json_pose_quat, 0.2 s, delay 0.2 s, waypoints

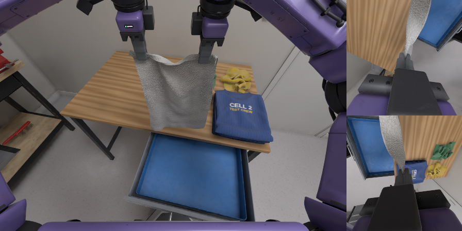R 512 -89 1269, 21 0 -98, 98 0 21, 5. L 512 90 1280, 20 0 -98, -98 -1 -20, 5. Base. Head 0 52. Camera 126 0 1488, 62 0 -79, 0 -100 0
{"right": {"position": [0.512, -0.089, 1.269], "rotation": [0.074, 0.703, 0.703, 0.076], "gripper": 0.005}, "left": {"position": [0.512, 0.090, 1.280], "rotation": [0.071, -0.705, 0.702, -0.074], "gripper": 0.005}, "base": [0.000, 0.000, 0.000], "head": [0.000, 0.906]}

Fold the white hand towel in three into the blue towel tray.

{"right": {"position": [0.508, -0.091, 1.268], "rotation": [0.075, 0.702, 0.704, 0.076], "gripper": 0.000}, "left": {"position": [0.508, 0.092, 1.285], "rotation": [0.070, -0.704, 0.703, -0.074], "gripper": 0.000}, "base": [0.000, 0.000, 0.001]}
